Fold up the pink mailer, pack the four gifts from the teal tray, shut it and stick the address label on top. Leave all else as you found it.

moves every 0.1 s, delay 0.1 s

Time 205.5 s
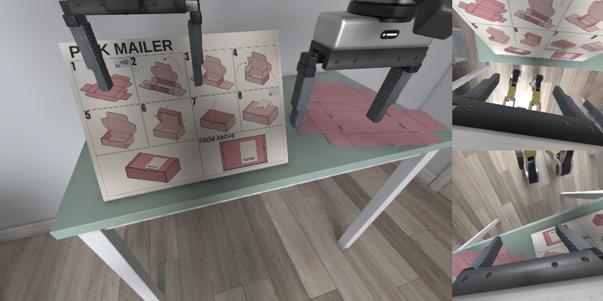C541 R540539313500600500401500488110e605496283 L476527318500600500599500512110e417483278 E493541

hold
E508498
E530494
E561488
E594482
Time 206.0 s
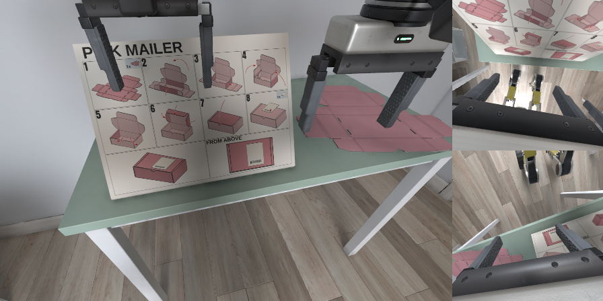C540 R549539308500600500400500499110e610496272 L485527320500600500600500501110e423483286 E499540

E622477
E640473
E648472
E644472
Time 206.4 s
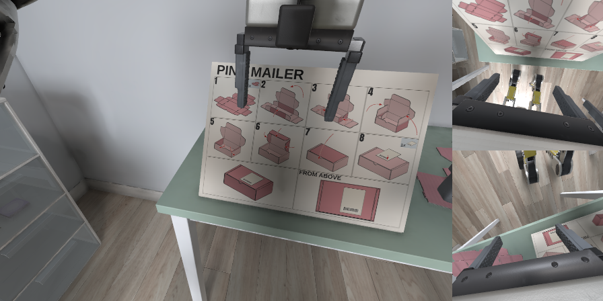C533 R583541270500600500414500552110e615499206 L535529313500600500586500448110e464486317 E531534

E629475
E604480
E570487
hold
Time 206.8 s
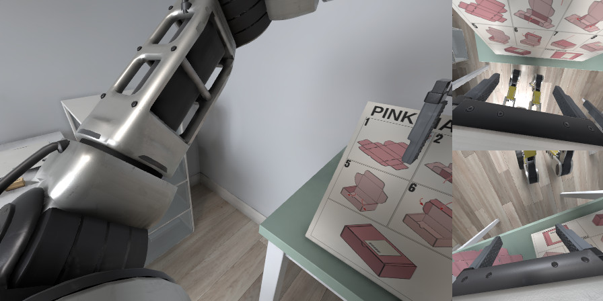C528 R592543225500600500449500586110e591501154 L571531286500600500551500414110e510488323 E559529

hold
hold
hold
hold
hold
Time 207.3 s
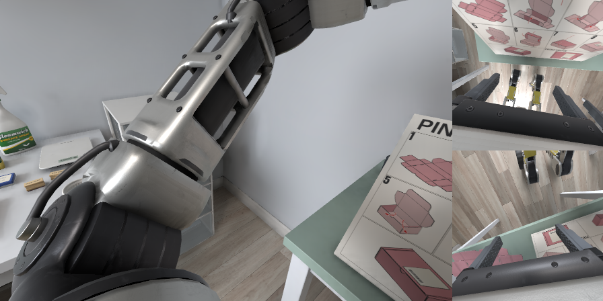C528 R592544220500600500454500589110e587501149 L574531282500600500546500411110e515488322 E562528

hold
E492503
E470513
E437528
E403543
E379553
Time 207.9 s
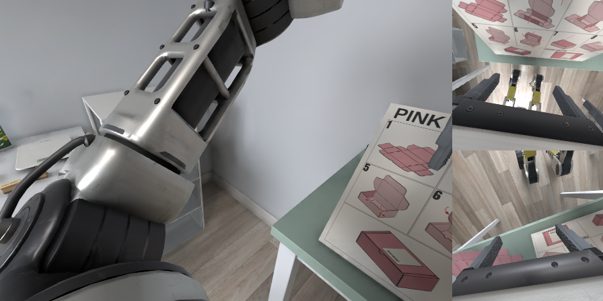C531 R592542235500600500441500580110e598499164 L565530293500600500559500420110e500486324 E553532

E369557
E375555
E397545
E432530
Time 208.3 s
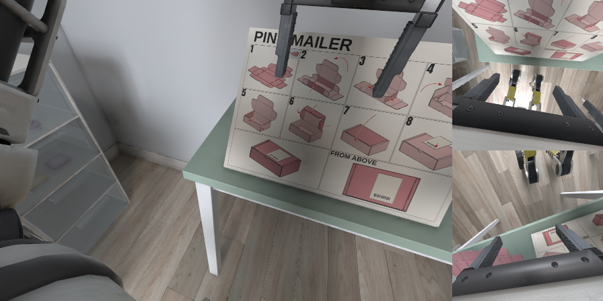C545 R576537284500600500408500538110e618495226 L522525319500600500592500462110e451482313 E522546

hold
hold
hold
hold
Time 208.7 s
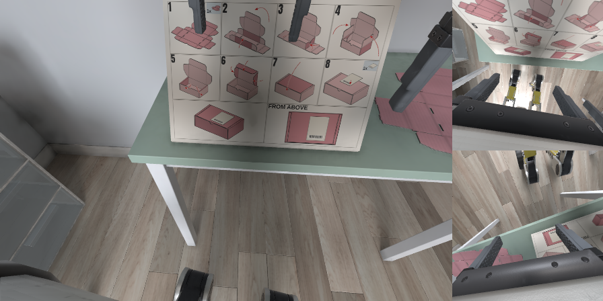C549 R566536297500600500402500522110e617493248 L507524323500600500598500478110e438480305 E512550

hold
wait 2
R500497500 L500497500
R500491500e500491500 L500491500e500491500
R500483500e500482500 L500482500e500482500
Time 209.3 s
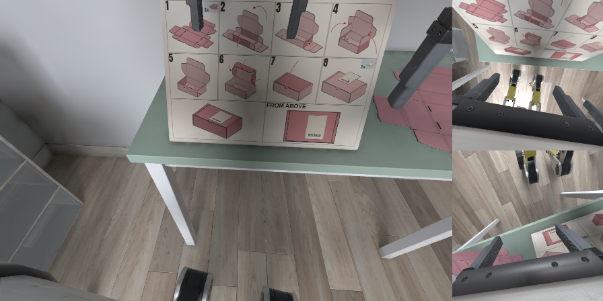C550 R566535297500600500402500522110e616493248 L506523323500600500598500478110e438480304 E512550

R500476500e500477500 L500476500e500477500
R500474500e499477500 L500474500e501477499
R500476500e499478500 L500476500e501478499
R500479500e500480500 L500479500e500480500
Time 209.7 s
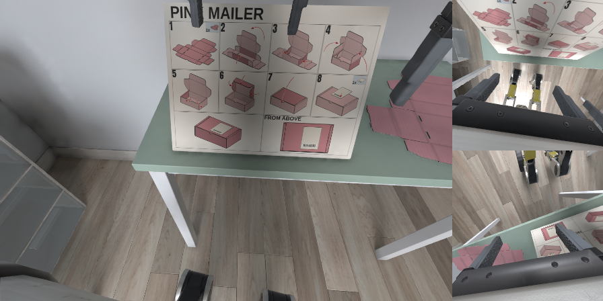C549 R566534297500600500402500522110e616492248 L506522323500600500598500478110e438480304 E512550

R500481500e500480500 L500481500e500480501
R500480500e500479500 L500480500e500480500
R500482500e500481500 L500482500e500480500
R500488500e501484500 L500488500e499483501
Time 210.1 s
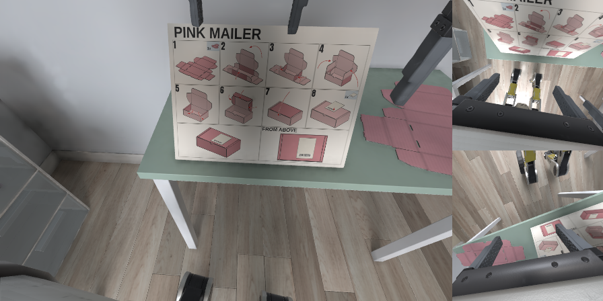C549 R566534297500600500402500522110e616492248 L506522323500600500598500478110e438480304 E512550

Le499491502
hold
R500500500
hold
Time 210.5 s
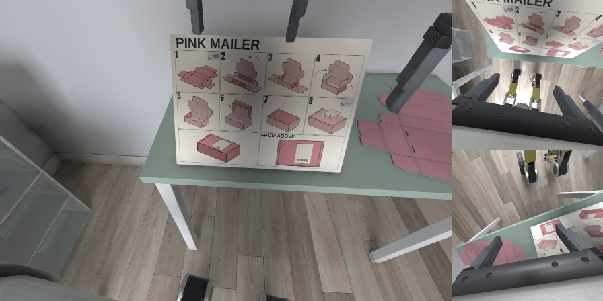C549 R566536297500600500402500522110e617493248 L506524323500600500598500478110e438480305 E512550

hold
B500500499
B500500494
B500500487
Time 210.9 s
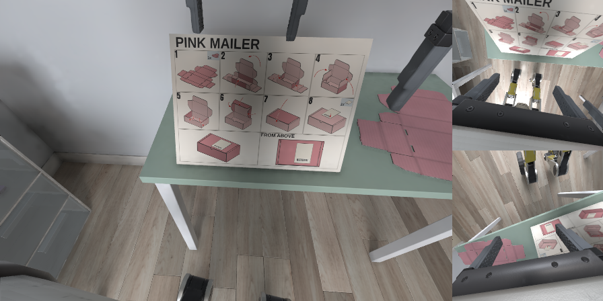C549 R566536297500600500402500522110e617493248 L506524323500600500598500478110e438480304 E512550

B500500479
B500500471
L501500500 B500500464
R501500499 B500500457
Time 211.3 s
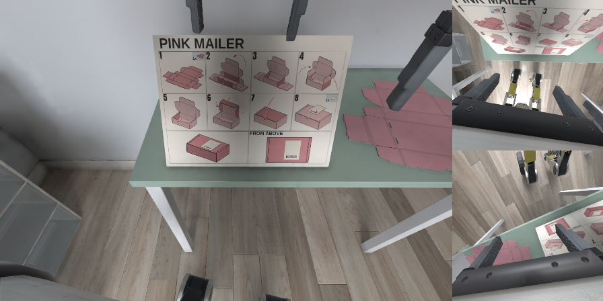C549 R566536297500600500402500522110e617493248 L507524323500600500598500478110e438480304 E512550

B500500450
B500500444
B500500438
B500500433
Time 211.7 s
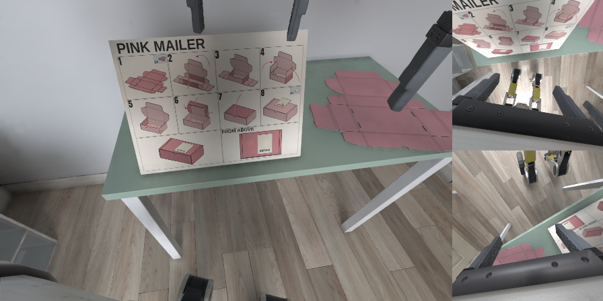C549 R566536297500600500402500522110e617493247 L507524323500600500598500478110e438480304 E512550

B500500429
B500500425
L501500500 B500500422
B500500419
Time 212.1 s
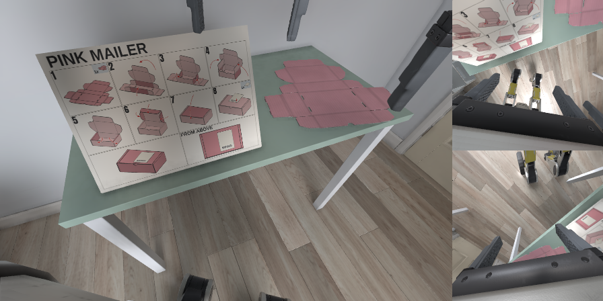C549 R566536297500600500402500522110e617493247 L507524323500600500598500478110e438480305 E512550

B500500417
B500500416
B500500416
B500500417
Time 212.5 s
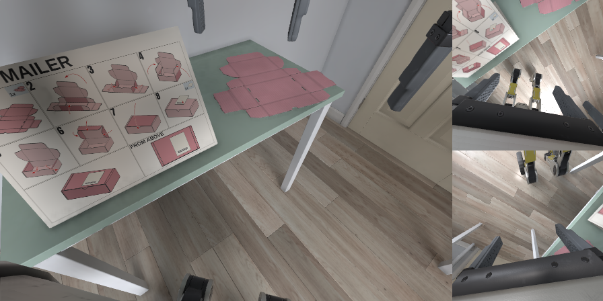C549 R566536297500600500402500522110e617493247 L507524323500600500598500478110e438480305 E512550

B500500418
B500500420
B500500423
B500500426
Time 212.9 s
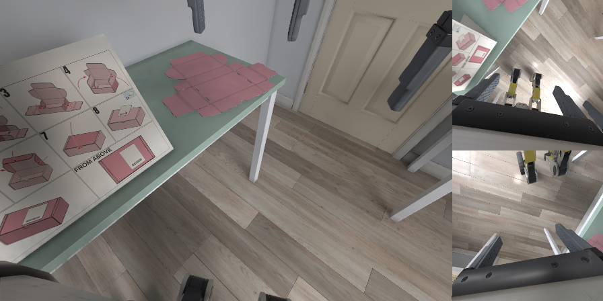C549 R566536297500600500402500522110e617493247 L507524323500600500598500478110e438480305 E512550

B500500430
B500500434
B500500440
B500500446
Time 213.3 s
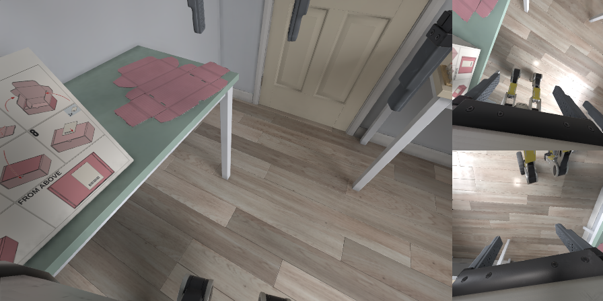C549 R566536297500600500402500522110e617493248 L507524323500600500598500478110e438480305 E512550

L499499500 B500500452
B500500459
B500500466
B500500473
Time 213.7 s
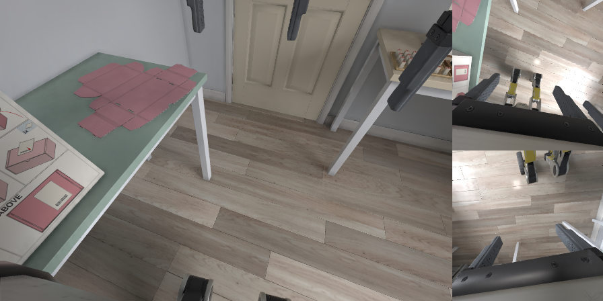C549 R566536297500600500402500522110e617493248 L507524323500600500598500478110e438480305 E512550

B500500481
R499500501 L499501500 B500500489
B501500496
L499500500 B505500498
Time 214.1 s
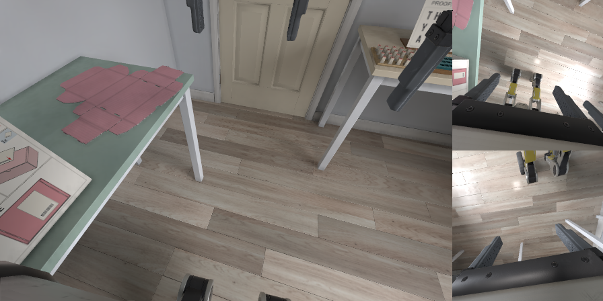C549 R566536297500600500402500522110e617493248 L506524323500600500598500478110e438480305 E512550

B513500498
B522500496
B530500495
B537500493
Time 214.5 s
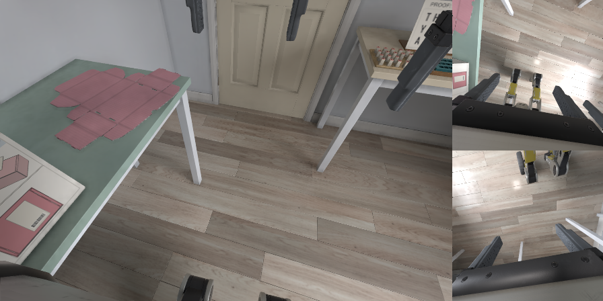C549 R566536297500600500402500522110e617493248 L506524323500600500598500478110e438480305 E512550

B544500492
B551499490
B556499489
B561499489
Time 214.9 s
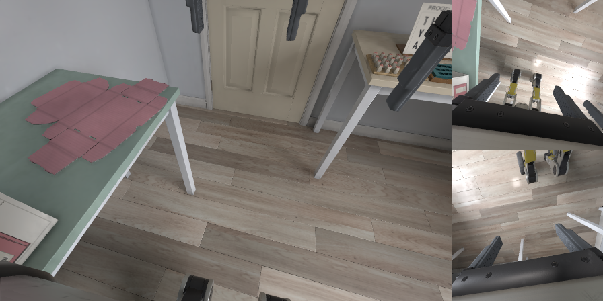C549 R566536297500600500402500522110e617493248 L506524323500600500598500478110e438480305 E512550

B565500488
B568499488
B570499487
B571499487
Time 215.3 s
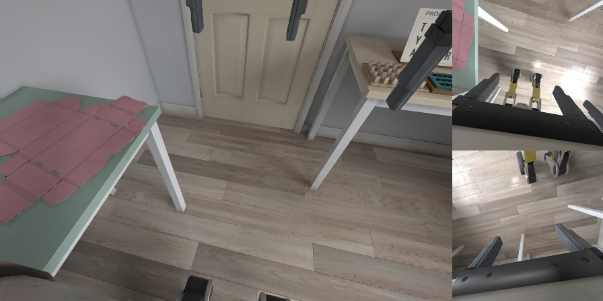C549 R566536297500600500402500522110e617493248 L506524323500600500598500478110e438480305 E512550

B571499487
B570499487
B568499487
B566500488
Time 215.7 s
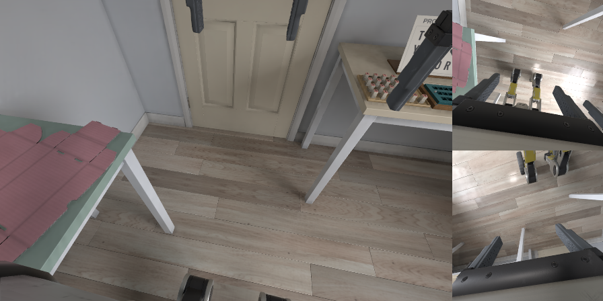C549 R566536297500600500402500522110e617493248 L506524323500600500598500478110e438480304 E512550

B562500489
B557499489
B552499490
B546500491
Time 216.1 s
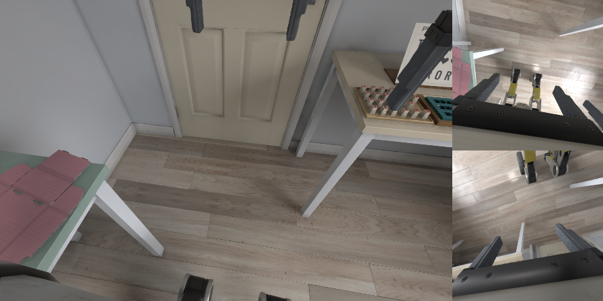C549 R566536297500600500402500522110e616493248 L506524323500600500598500478110e438480304 E512550

B539500493
B532500494
B524500496
B516500497
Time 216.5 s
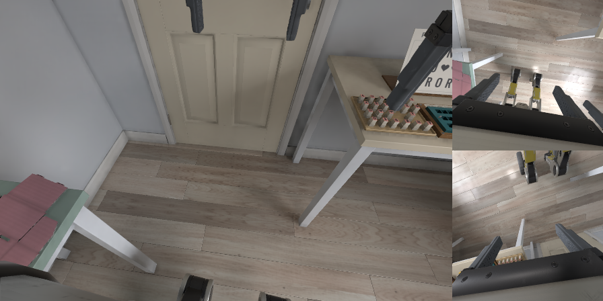C550 R566536297500600500402500522110e616493248 L506524323500600500598500478110e437480304 E512550

B507500499
B502500502
B502500509
B504500517
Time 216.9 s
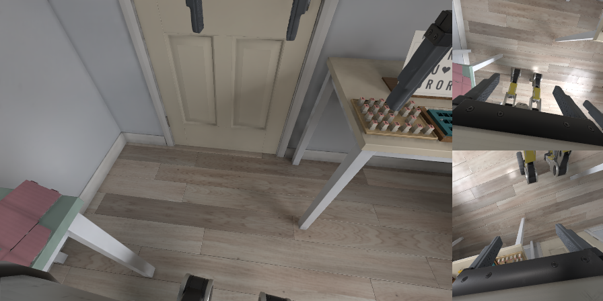C549 R566536297500600500402500522110e617493248 L506524323500600500598500478110e438480305 E512550

B506500525
B507500533
L499500500 B509500541
R499500501 B511500548
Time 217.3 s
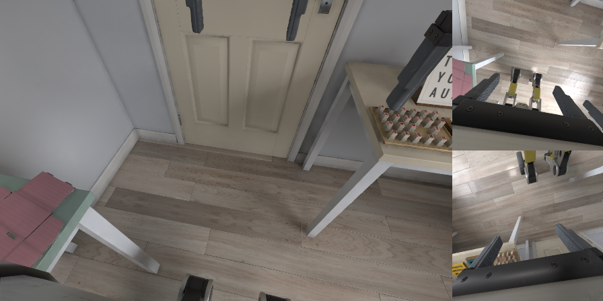C549 R566536297500600500402500522110e617493248 L506524323500600500598500478110e437480305 E512550

B512501554
B513501560
B514501565
B516501570
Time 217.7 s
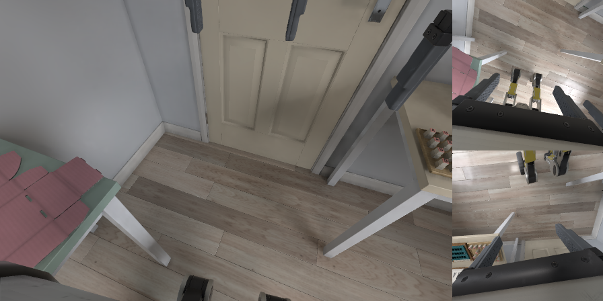C549 R565536298500600500402500522110e616493248 L506524323500600500598500478110e437480305 E512550

B516501574
L499500500 B517501578
B517501581
B518501582
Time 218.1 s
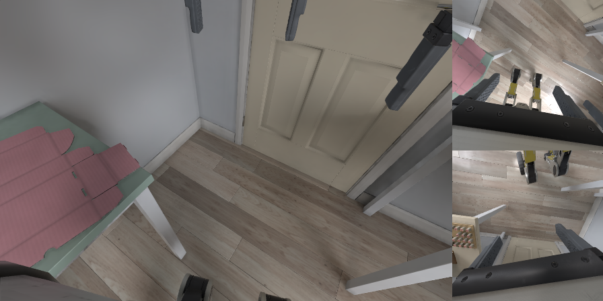C549 R565536298500600500402500522110e616493248 L506524323500600500598500478110e437480304 E512550

B518502583
B518502583
B518501583
B518501582
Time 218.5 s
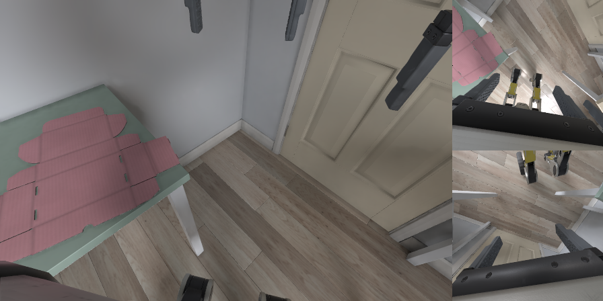C549 R565536298500600500402500522110e617493248 L506524323501600500598499478110e437480304 E512550

R500500500 B517501580
B517501576
B516501572
B515501568
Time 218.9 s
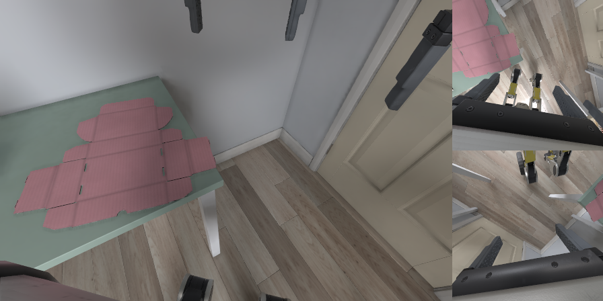C549 R565536298500600500402500522110e616493248 L506524323500600500598500478110e437480304 E512550

B513501563
L500500500 B512501557
B511501551
B510500544
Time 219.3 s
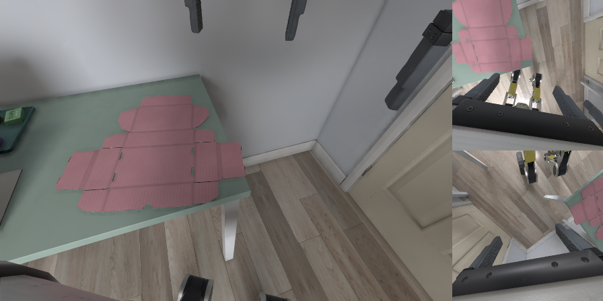C549 R565536298500600500402500522110e616493248 L506524323501600500598499478110e437480304 E512550

B508500537
R501500499 B506500529
B505500521
L501500500 B503500513
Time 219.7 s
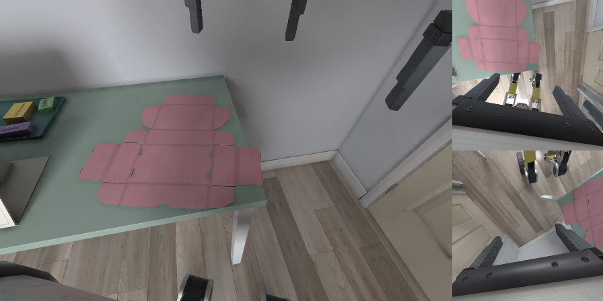C549 R565536298500600500402500522110e617493248 L506524323501600500598499478110e437480305 E512550

R501500500 L502500500 B501500506
hold
B500500502
B501500504
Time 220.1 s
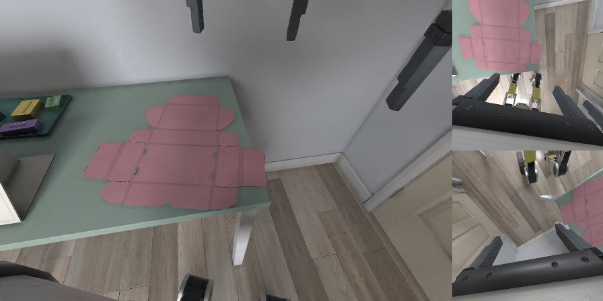C549 R566536298500600500402500522110e617493248 L507524323500600500598500478110e438480305 E512550

R500500500 B502500506
B502500507
B502500508
B502500509
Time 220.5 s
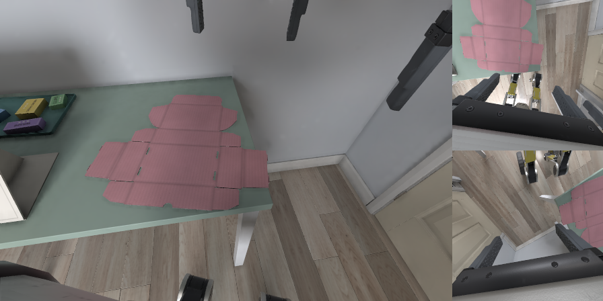C549 R566536297500600500402500522110e617493248 L507524323500600500598500478110e438480305 E512550

B502500511
B503500512
B503500513
B503500514
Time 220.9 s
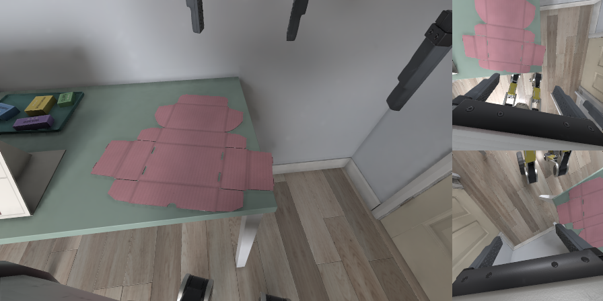C549 R566536297500600500402500522110e617493248 L507524323500600500598500478110e438480305 E512550

B503500515
B503500516
B504500517
B504500517
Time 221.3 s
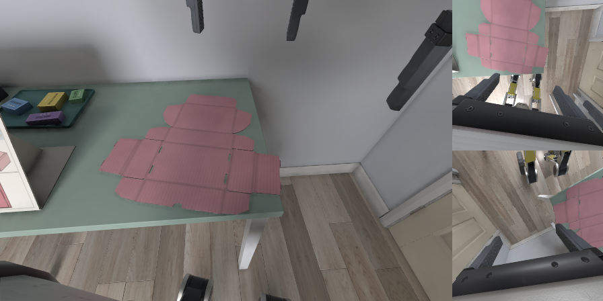C549 R566536297500600500402500522110e617493248 L507524323500600500598500478110e438480305 E512550

B504500517
B504500518
B504500518
B504500518
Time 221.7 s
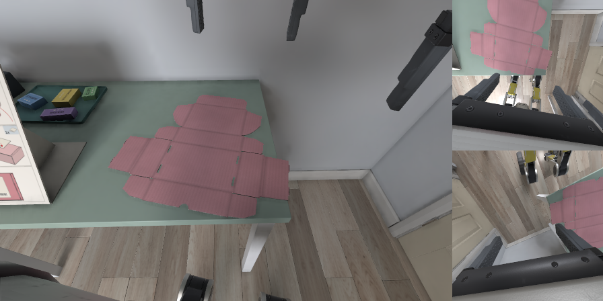C549 R566536297500600500402500522110e617493248 L507524323500600500598500478110e438480305 E512550

B503500517
B503500517
B504500517
B504500517
